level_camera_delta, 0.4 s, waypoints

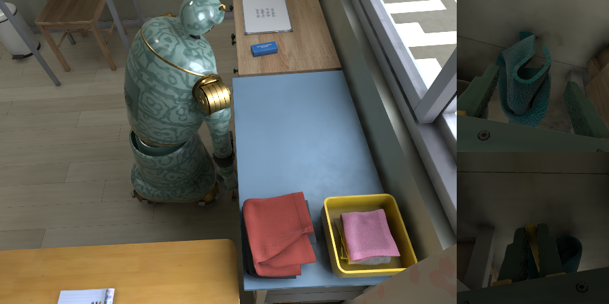R -71 1605 831, -2 91 42, -96 9 -25, 12. L -112 1553 1034, 7 93 -35, 99 -4 10, 72. Base. Camera 1695, -5 83 55, 100 6 0

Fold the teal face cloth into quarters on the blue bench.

R500499500502500500488 L501517493500504496500 B500500500
